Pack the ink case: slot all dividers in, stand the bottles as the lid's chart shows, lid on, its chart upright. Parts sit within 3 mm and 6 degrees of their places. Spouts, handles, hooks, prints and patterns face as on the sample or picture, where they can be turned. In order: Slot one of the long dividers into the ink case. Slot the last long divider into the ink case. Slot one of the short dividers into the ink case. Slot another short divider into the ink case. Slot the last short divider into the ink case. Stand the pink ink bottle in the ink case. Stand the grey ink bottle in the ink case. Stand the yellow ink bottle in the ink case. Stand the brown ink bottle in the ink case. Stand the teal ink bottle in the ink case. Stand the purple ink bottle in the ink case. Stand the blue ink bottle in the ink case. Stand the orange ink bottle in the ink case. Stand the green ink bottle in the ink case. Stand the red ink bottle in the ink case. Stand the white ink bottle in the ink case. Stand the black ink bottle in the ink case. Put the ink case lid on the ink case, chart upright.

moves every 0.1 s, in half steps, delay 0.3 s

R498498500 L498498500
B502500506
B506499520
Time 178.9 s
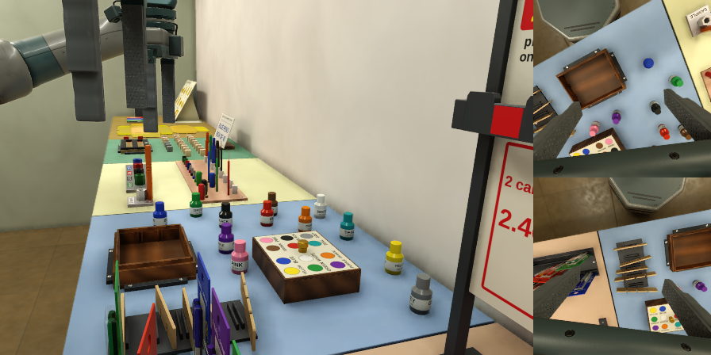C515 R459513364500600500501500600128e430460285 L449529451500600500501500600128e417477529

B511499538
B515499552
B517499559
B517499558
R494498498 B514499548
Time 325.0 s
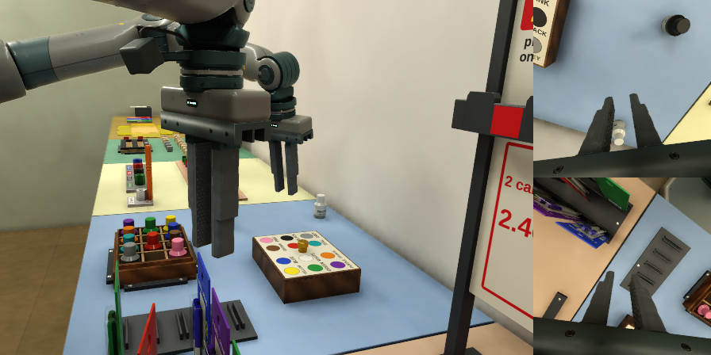C515 R486550358500600500431500572026e457484278 L515567479513598515425500566025e433484510

L557510550503522495500
L531506527
hold
hold
L498498499
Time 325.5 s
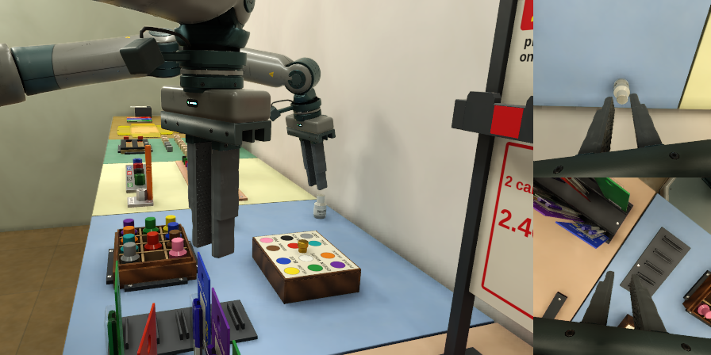C515 R486550358500600500431500572026e457484278 L534569495521597512451500587025e437493508

hold
L498502499501500498503
L499520497
L497538496500498500500
L497546496
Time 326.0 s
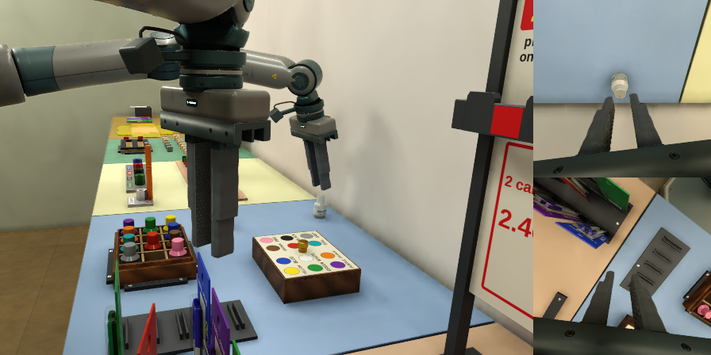C515 R486550358500600500431500572026e457484278 L536569496522597512453500588025e437494507

L498540499
L498524499
hold
hold
hold
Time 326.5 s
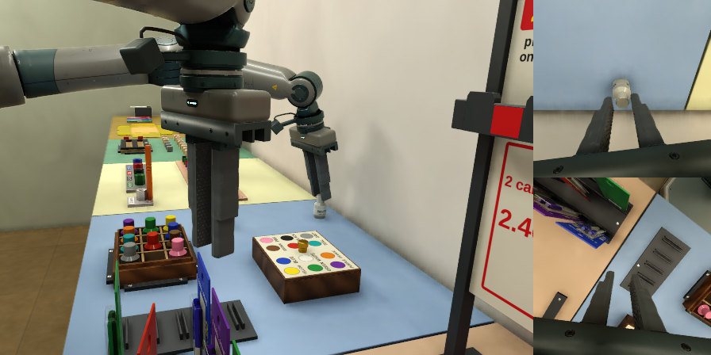C515 R486550358500600500431500572026e457484278 L536576496522597512452500588028e438498507

L497498501501500498472
hold
hold
hold
L496492500
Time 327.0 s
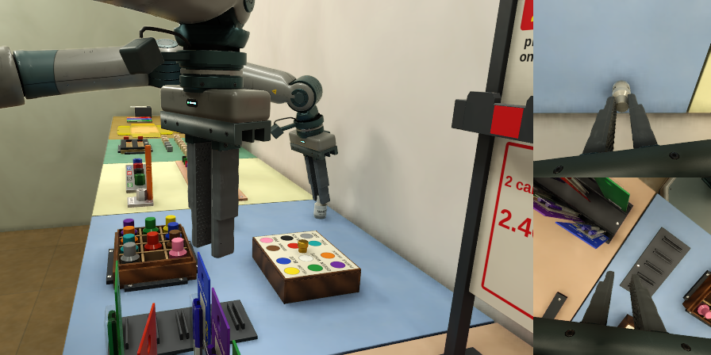C515 R486550358500600500431500572026e457484278 L536578496523597513452500588019e438498507

L494468499
L488440494498496499500
L466416478498484499500
L442406461499472502500
L417416443499458502500e477422506
L402432433499450502500e474422502
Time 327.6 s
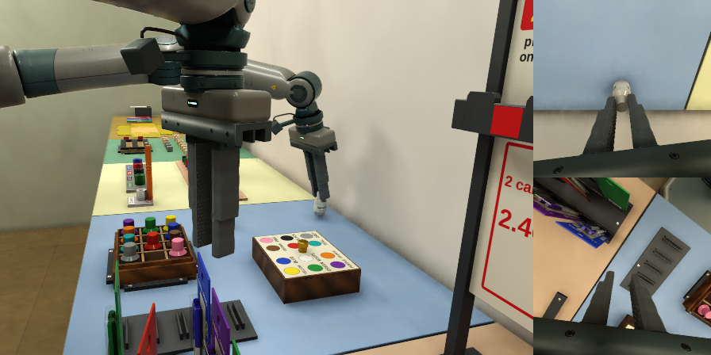C515 R486550358500600500431500572026e457484278 L535574495523596513452500588019e437496507

L391452427499446502500
L387464423499446502500
L383474421499446502500
L382480420499444502500
L382486418499444502500e495454475
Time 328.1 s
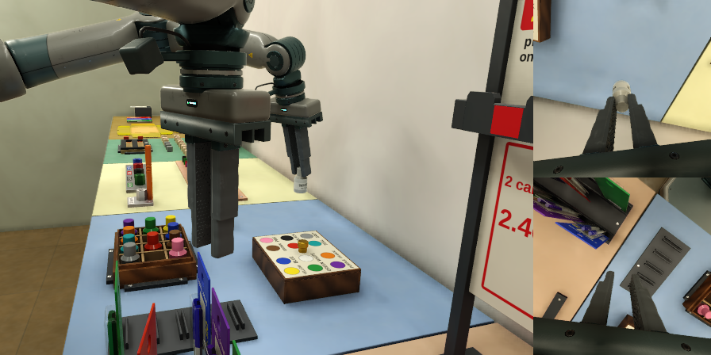C515 R486550358500600500431500572026e457484278 L519558484519596518429501570019e431479510

L382490418499444502500e498456470
L382494418499444502500e500460466
L382496420499444502500e501464464
L382498420499444502500e502466461
L382500420499444502500e504468457
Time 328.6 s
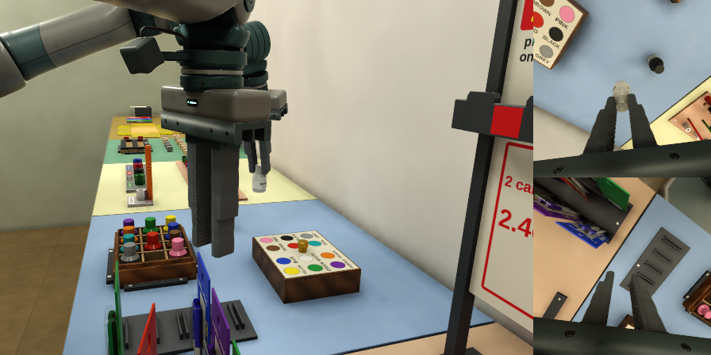C515 R486550358500600500431500572026e457484278 L495554467510596524407501536018e428468507

L381500417499444502500e505470455
L381502417499444502500e506472454
L382508418499446502500e508474450
L387518423498450504500e511480449
L407534436498462504500
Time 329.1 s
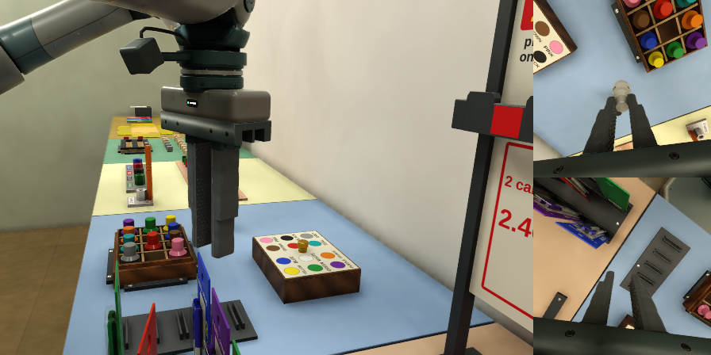C515 R486550358500600500431500572026e457484278 L470553449500596526400501496019e427459499

L432544453499474502500
L459536474
hold
L492504498
hold
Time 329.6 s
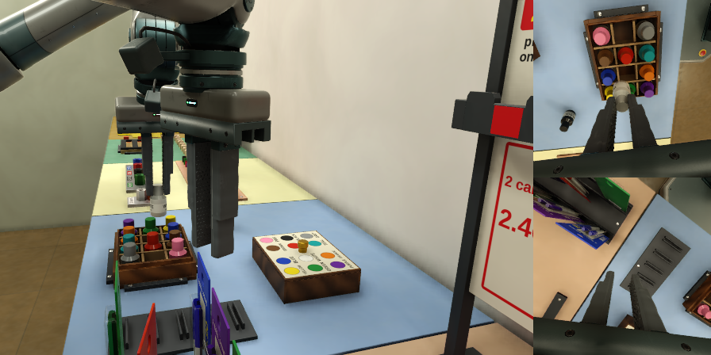C515 R486550358500600500431500572026e457484278 L449558434491596525407500464018e429455489

hold
hold
L500524500
L500550500500498500500
L499568502
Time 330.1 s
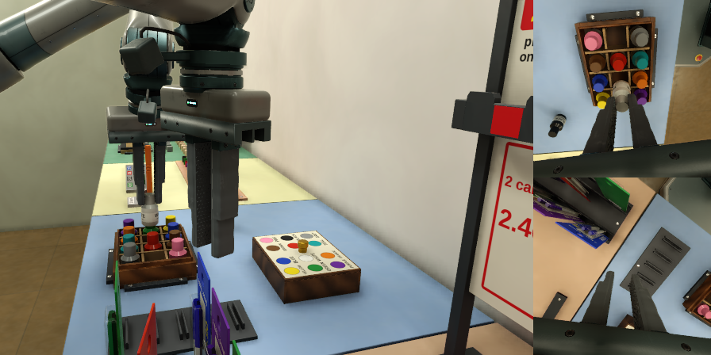C515 R486550358500600500431500572026e457484278 L447561433490596524408500462019e430456488

L499568502
L499556502498500499500
L497544501
L497526501
hold
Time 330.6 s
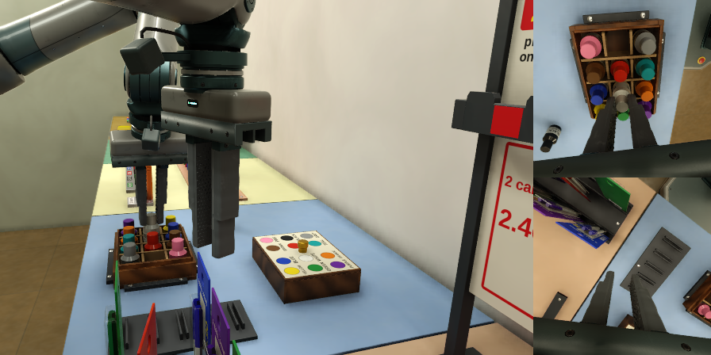C515 R486550358500600500431500572026e457484278 L447572433489596524408500461018e435462486

hold
hold
hold
L498502504500500500510
L498502504500500500507
hold
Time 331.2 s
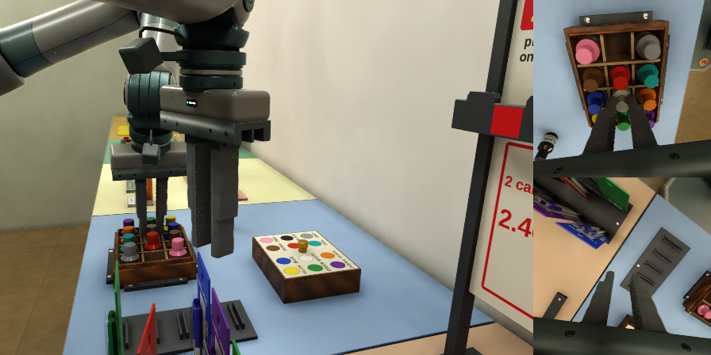C515 R486550358500600500431500572026e457484278 L447576433490597524408500461019e437465486

L497498501
L496482500e494488499
L497456501e485472503
L510444519496508498500
L534450552491522495500
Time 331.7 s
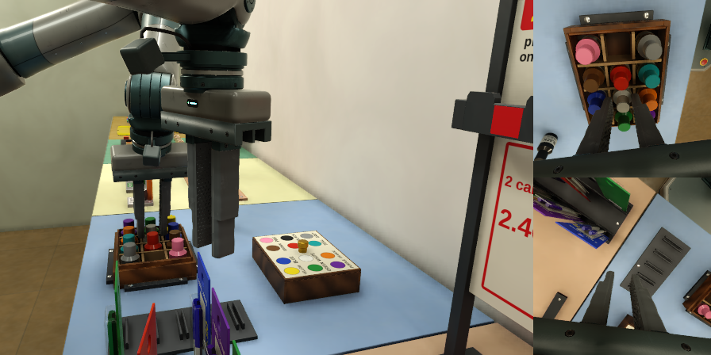C515 R486550358500600500431500572026e457484278 L447577433490597524408500461028e437466486

L557470581485534494500
L571484602482542495500
L576494610481546497500e451540624
L578498610481546497500e449546615
L579500609481548497500e449552606
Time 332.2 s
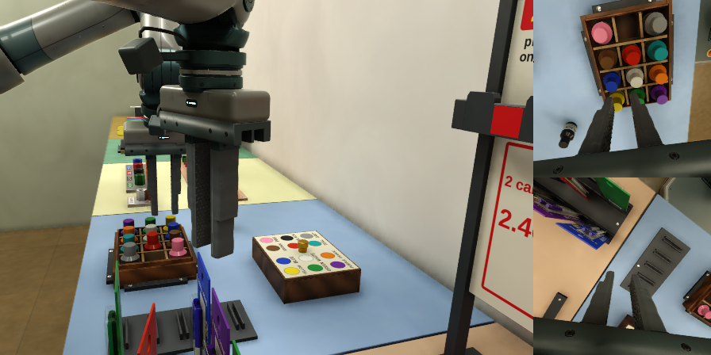C515 R486550358500600500431500572026e457484278 L454568441495598519404500474026e431462496

L579500609480548499500e454560596
L572504603482542500500e463556575
L560510588487532500500
L540512562493522501500
L522506532
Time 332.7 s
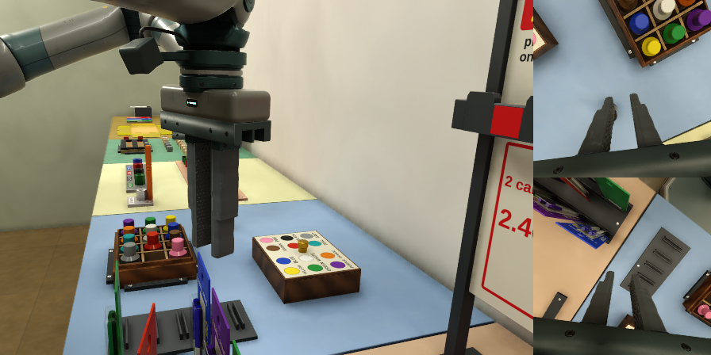C515 R486550358500600500431500572026e457484278 L471568465500600505400500508026e420471521

hold
hold
hold
hold
L496520498498500499503
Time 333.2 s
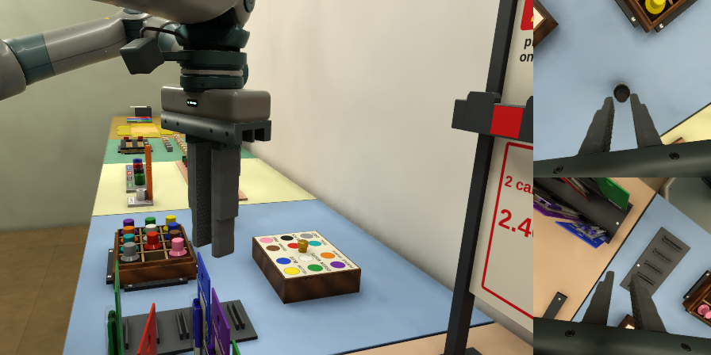C515 R486550358500600500431500572026e457484278 L478570475499600500402499521026e416478528

L496538498
L496548498500498500500
L498540499
L498526499
hold
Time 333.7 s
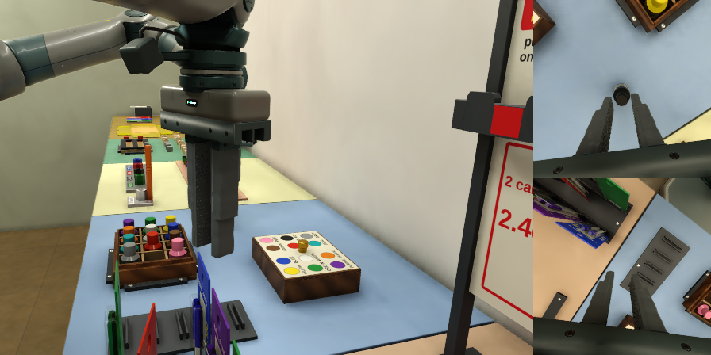C515 R486550358500600500431500572026e457484278 L478574475500600500402500521029e417480528

hold
hold
L497498501500500500471
hold
hold
hold
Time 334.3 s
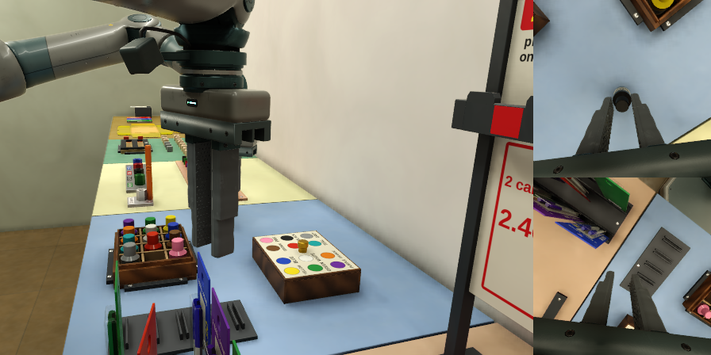C515 R486550359500600500431500572026e457484278 L478578474500600500402500520029e418483528

L498494499
L496472498
L497444494500504500500
L489416478500516500500e491458491
L478400455500528500500e494448481
L468406427500536500500e505448469
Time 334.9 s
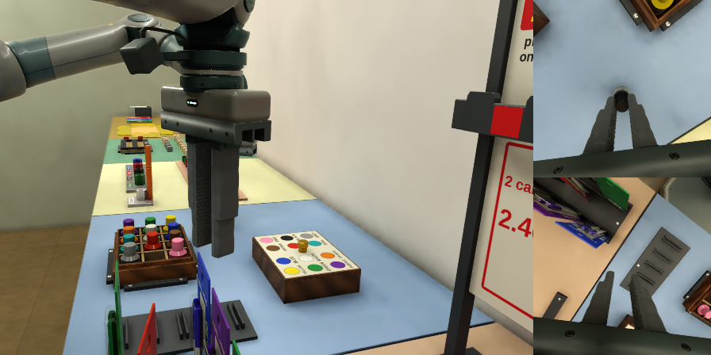C515 R486550359500600500431500572026e457484278 L478577474500600500402500520018e418482528

L459422406500540500500e514454460
L455444391500544500500e525464452
L452462385500544500500e532472447
L447478380499544502500e539480439
L447486377499544502500e543486435
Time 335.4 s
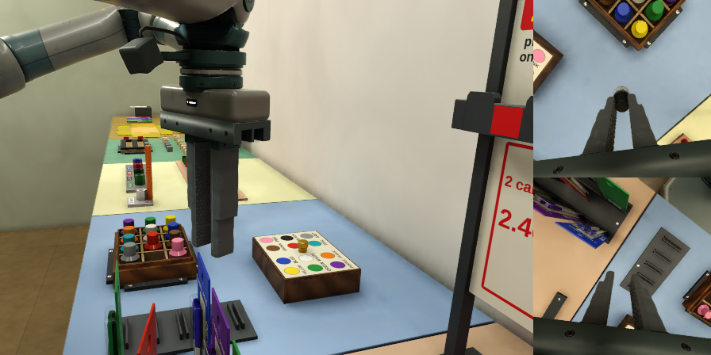C515 R485550358500600500431500572026e457484278 L474559464500600500408500538019e417472524

L448494378497544501500e544488428
L448498378498544499500
L448508380498544499500
L449518386500542500500
L459532406499534502500
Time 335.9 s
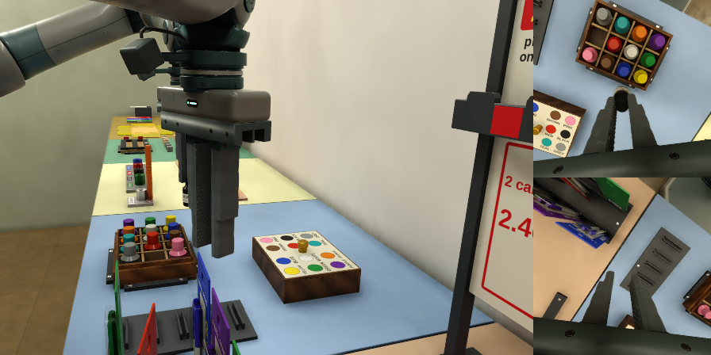C515 R486550358500600500431500572026e457484278 L464554438500600501425500567018e425466511

L470542432499522502500
L483534464497512501500e522518471
hold
hold
hold
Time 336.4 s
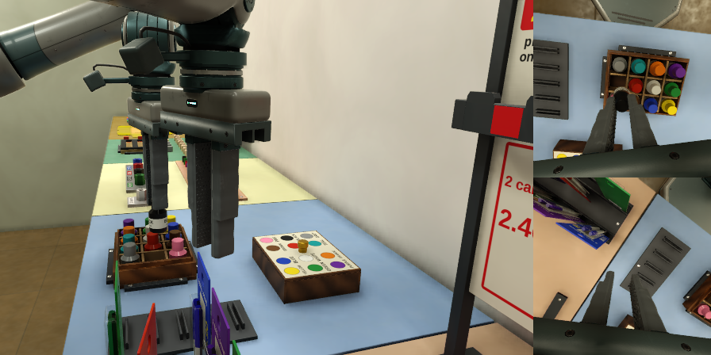C515 R486550358500600500431500572026e457484278 L454559415500600501447499584019e435467494

hold
hold
L499524502
L498548504
L496566503
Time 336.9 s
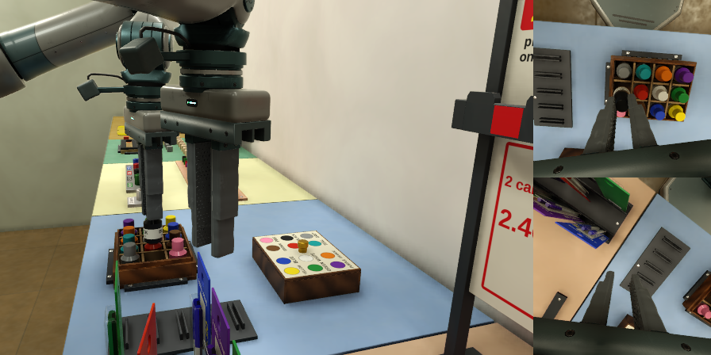C515 R486550358500600500431500572026e457484278 L453561414500600500448500586018e435468493

L498564504
L497556501
L497544501
L497526501
hold
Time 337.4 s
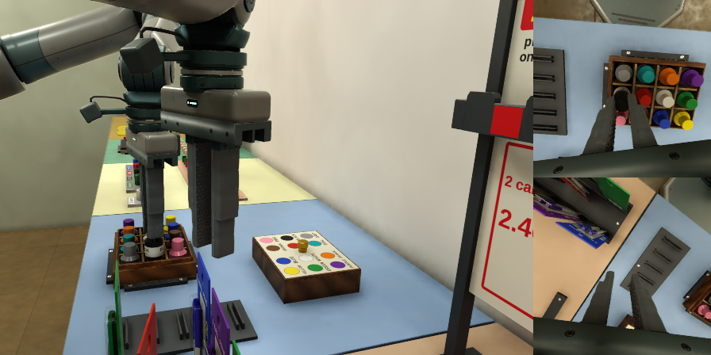C515 R486550358500600500431500572026e457484278 L454571414500600500448500586019e438474492

hold
hold
L497500501500498500510
L497500501500498500507
L497500501
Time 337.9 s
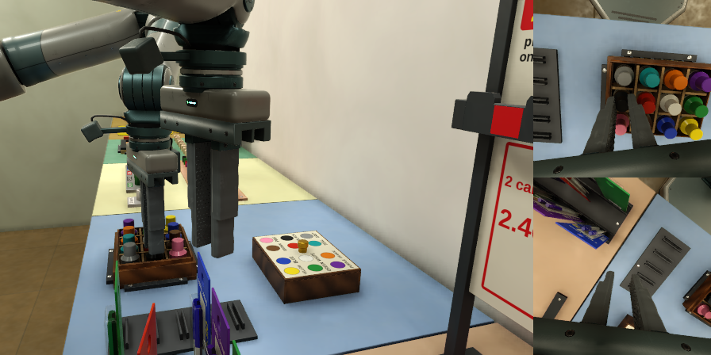C515 R486550358500600500431500572026e457484278 L454576414500600500448500586018e440477492

hold
L499484502e496488500
L502460501
L527444505500502500500
L563448508500506500500
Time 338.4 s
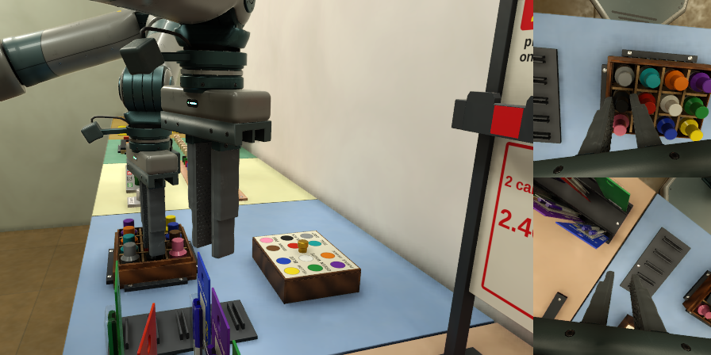C515 R486550358500600500431500572026e457484278 L454577414500600500448500585025e440477491

L600466512500510500500
L621484514500514500500e514526490
L629494516500516500500e520532479
L631496517501516498500
L631498517499514497500
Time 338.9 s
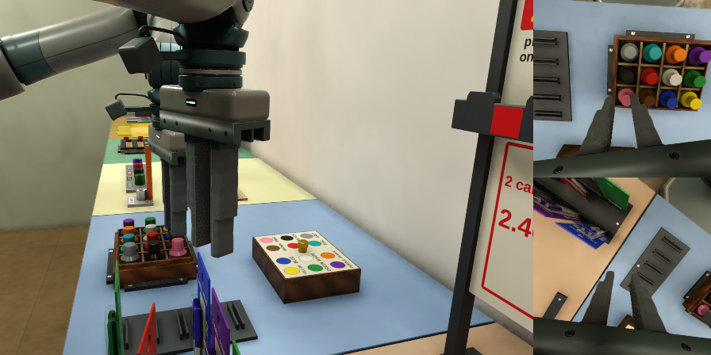C515 R485550358500600500431500572026e457484278 L465568415499600500451500587025e439475492

L631498517499514497500
L631500517499514497500
L631502517501516498500
L620506516502514496500
L602510512502510496500
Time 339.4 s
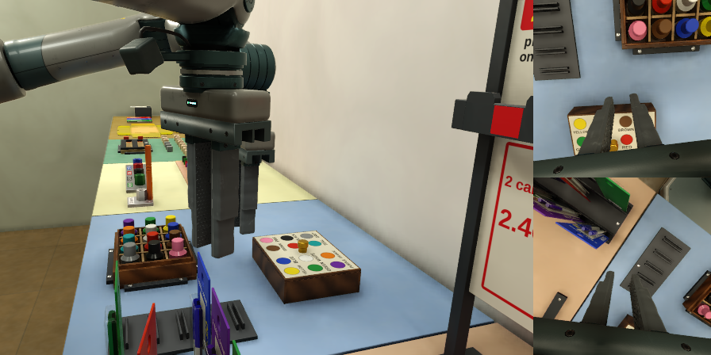C515 R486550358500600500431500572026e457484278 L494567418499600500461500592025e443483486

L571510510500506496500
L537508506
hold
hold
L497498501
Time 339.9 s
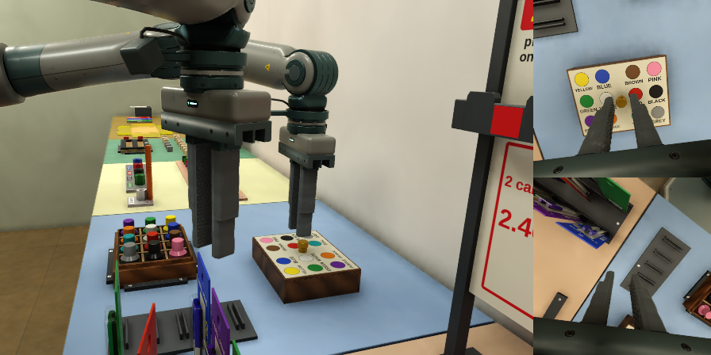C515 R486550358500600500431500572026e457484278 L517569420499600500469500595025e449492473

hold
L497500501500500500503
R497498501 L498514499
L498530499
L498538499
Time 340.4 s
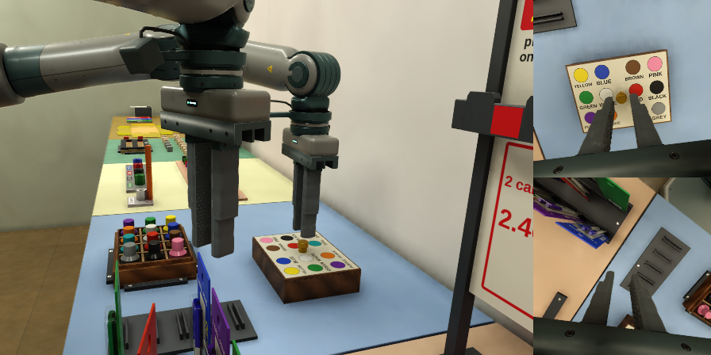C515 R486550358500600500431500572026e457484278 L518569421500600500469500595025e449493472

L497536501
L497524501
hold
hold
hold
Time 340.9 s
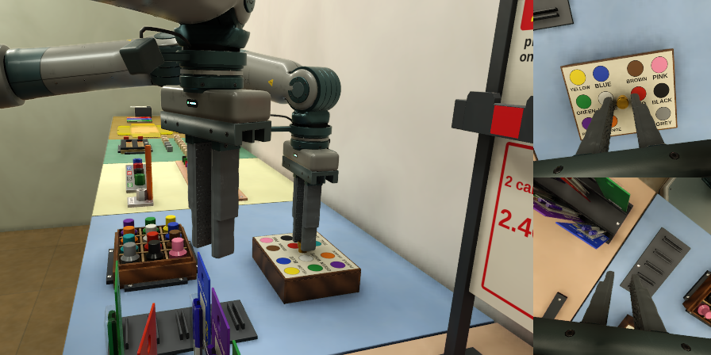C515 R486550358500600500431500572026e457484278 L518576420500600500469500595028e450496471

L497496501500500500472
hold
hold
hold
L496492503
L495470502501496498500e498482495
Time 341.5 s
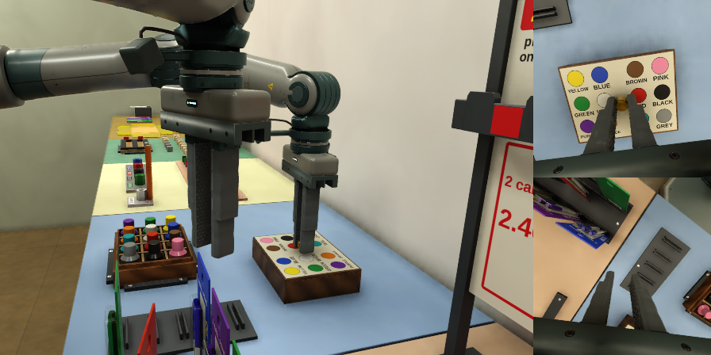C515 R486550358500600500431500572026e457484278 L518577420500600500469500595018e450497471

L489444503501488498500e493462501
L473428504500460500500
L459424506500432500500
L444436507500412500500
L437448508500404500500
L430462509499402502500e475446539
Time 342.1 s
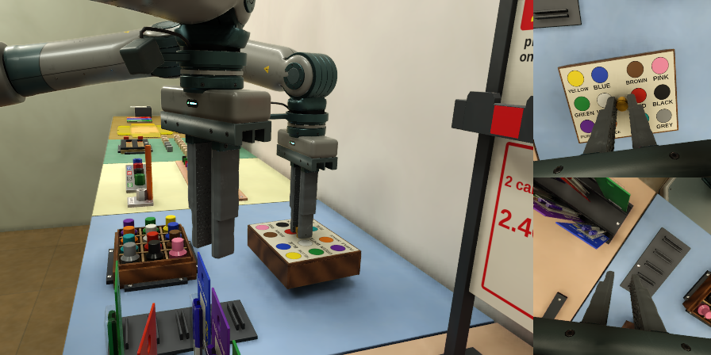C515 R486550358500600500431500572026e457484278 L515568420500600500456500590018e449492473

L427470509497402501500e473444538
L424476508497400501500
L423480509500400500500
L423484509499400502500
L423486509499400502500e468446522
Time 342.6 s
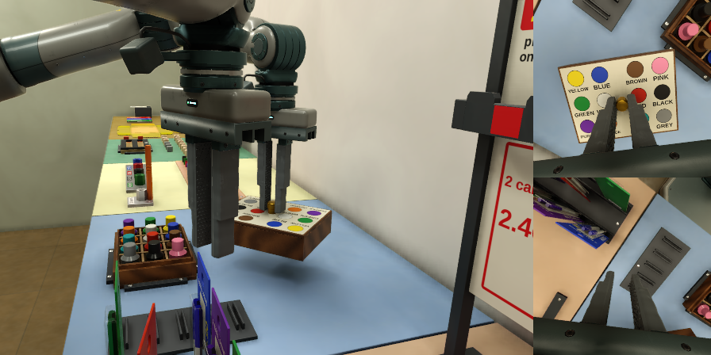C515 R486550358500600500431500572026e457484278 L502559422501600500408500540018e443478481

L423490509499400502500e467444516
L420492510500402500500
L420494510500402500500
L421494508500402500500
L423496509499400502500e464442499
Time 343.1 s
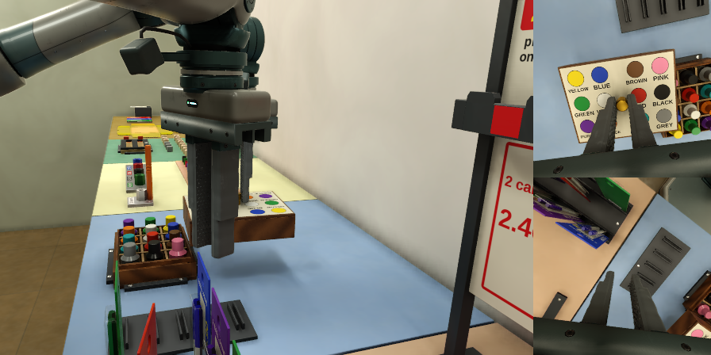C515 R486550358500600500431500572026e457484278 L486557424500600500406500466018e436465488

L423498509499400502500
L423498509499400502500
L421498508500400500500
L421498508500400500500e456436472
L421500508500404500500e454436467
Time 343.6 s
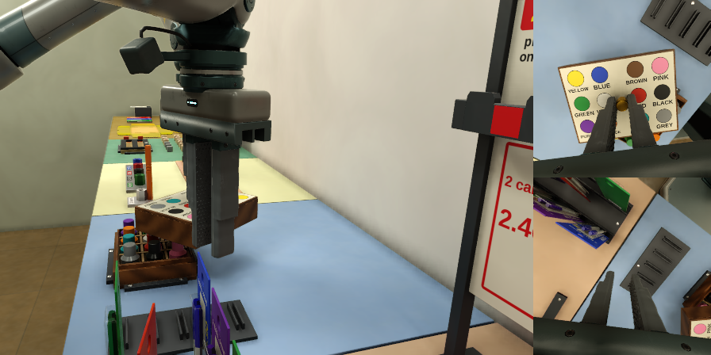C515 R486550358500600500431500572026e457484278 L470556425500600500453500412018e427452489

L423504509500420500500e459446467
L429510510501438503500e471466482
L451508508501464503500e487486495
L472504506e498498504
hold
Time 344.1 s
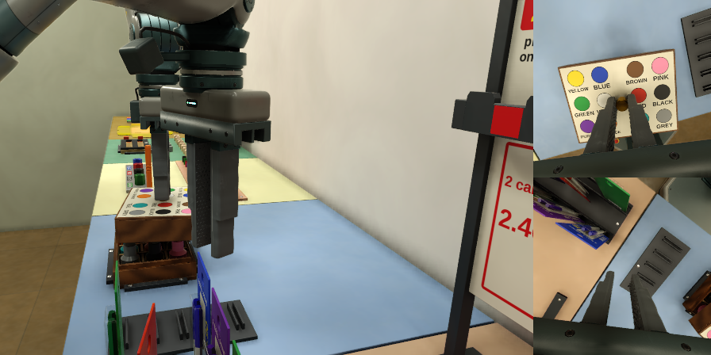C515 R485550358500600500431500572026e457484278 L453557427501600500520500402018e417437484

hold
hold
hold
L499516502
L502534501e527526500
L499542502e534536504
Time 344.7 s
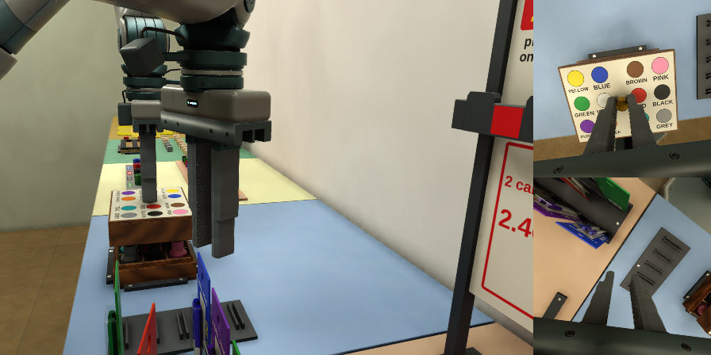C515 R486550358500600500431500572026e457484278 L449558428499600500531500405018e415435483

L499538502e531536509
L497530501499498497500e526532511
L497526501e523530512
L497522501e523530512
L497520501500500500500e521530511
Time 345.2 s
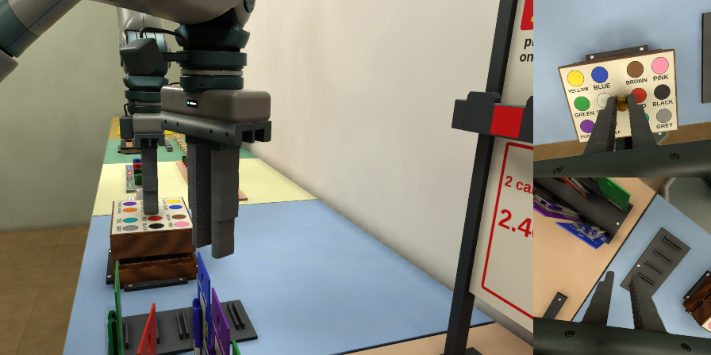C515 R486550358500600500431500572026e457484278 L449565428499600500531500405018e419439483

hold
hold
L499506502
hold
hold
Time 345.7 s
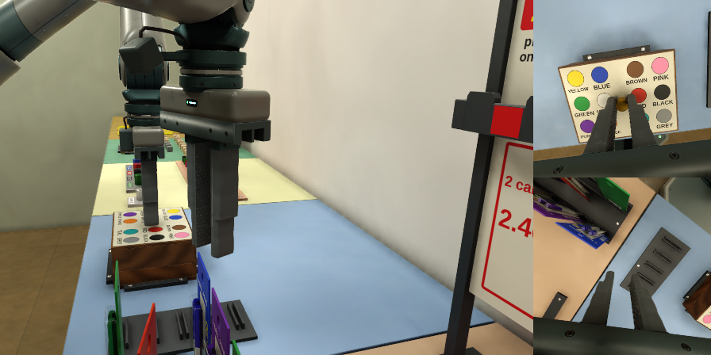C515 R485550358500600500431500572026e457484278 L449569428500600500531500405018e423444485

L497506501500500500522
hold
hold
hold
L496486503
L496464503
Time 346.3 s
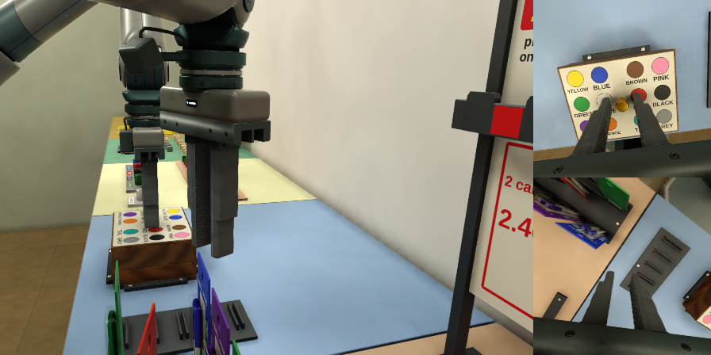C515 R486550358500600500431500572026e457484278 L449570427500600500531500405040e423445485

L498436504
L497410505
L492394516
L484390530
L480402542
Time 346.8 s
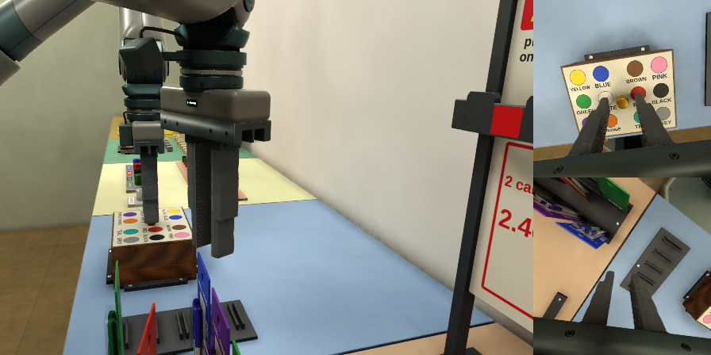C515 R486550358500600500431500572026e457484278 L449565428500600500531500405040e421443487

L479424545
L482450538
L488476523
hold
L496498503
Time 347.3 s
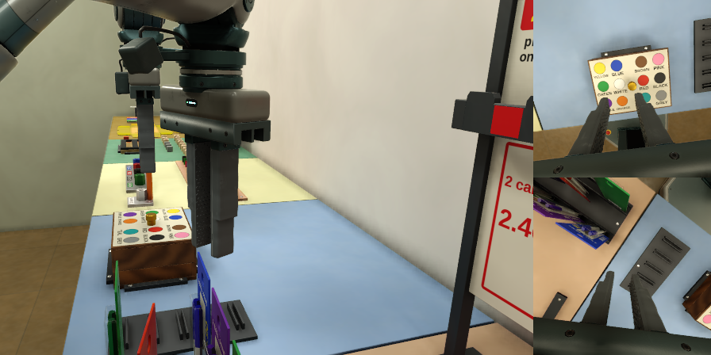C515 R485550358500600500431500572026e457484278 L446544434501600500531500405040e408436498

hold
hold
hold
hold
hold
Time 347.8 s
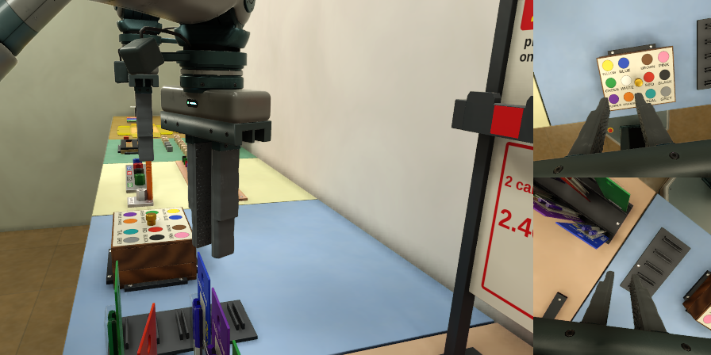C515 R486550358500600500431500572026e457484278 L445541436500600500531500405040e405435501

hold
hold
hold
hold
hold
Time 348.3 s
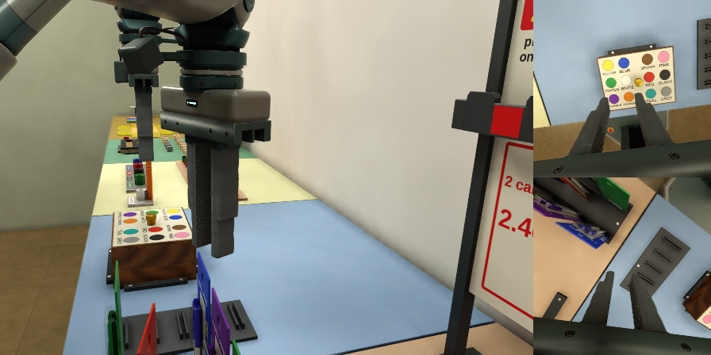C515 R486550358500600500431500572026e457484278 L445541436500600500531500405040e405435501

hold
hold
hold
hold
hold
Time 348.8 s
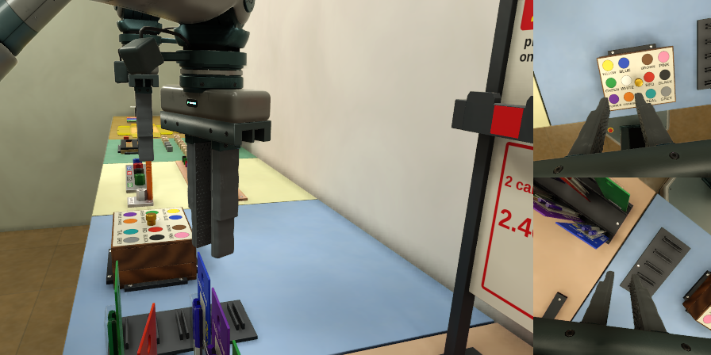C515 R486550358500600500431500572026e457484278 L445541436500600500531500405040e405435501

done
